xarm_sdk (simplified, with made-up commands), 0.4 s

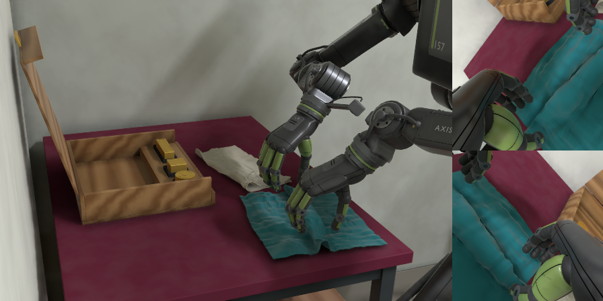R 423 -33 47, 1 0 -100, 96 28 1, 47, tips 15 15 125, 21 78 126, 4 77 126, -12 78 121, -27 80 110. L 434 146 49, 2 0 -100, -92 38 -2, 44, tips 15 -17 125, 21 -77 126, 4 -76 125, -13 -76 122, -27 -78 109. Base. Camera 832 965 546, -25 -89 -37, -96 26 1
right.set_servo_cartesian([422.9, -32.5, 47.4, 179.2, 0.0, 106.2])
right.set_gripper_position(420)
right.move_thumb(15.1, 15.0, 124.7)
right.move_index(21.0, 77.5, 125.6)
right.move_middle(4.0, 77.2, 125.8)
right.move_ring(-12.4, 77.6, 121.5)
right.move_little(-27.4, 79.8, 109.6)
left.set_servo_cartesian([434.0, 146.0, 49.2, -178.9, 0.2, -112.3])
left.set_gripper_position(392)
left.move_thumb(14.7, -17.1, 124.7)
left.move_index(21.2, -76.6, 125.5)
left.move_middle(4.0, -76.2, 124.9)
left.move_ring(-12.5, -76.2, 121.6)
left.move_little(-27.5, -78.3, 109.2)
base.move(0.0, 0.0, 0.0)

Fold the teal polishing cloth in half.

right.set_servo_cartesian([421.5, -30.7, 45.8, 179.2, 0.0, 106.2])
right.set_gripper_position(347)
right.move_thumb(15.1, 23.1, 123.1)
right.move_index(21.0, 73.0, 124.4)
right.move_middle(4.0, 73.9, 124.6)
right.move_ring(-12.4, 76.6, 121.4)
right.move_little(-27.4, 78.7, 109.7)
left.set_servo_cartesian([434.4, 145.7, 47.6, -178.9, 0.2, -112.3])
left.set_gripper_position(395)
left.move_thumb(14.7, -16.9, 124.7)
left.move_index(21.2, -76.7, 124.9)
left.move_middle(4.0, -76.7, 124.9)
left.move_ring(-12.5, -76.9, 121.7)
left.move_little(-27.1, -78.9, 109.1)
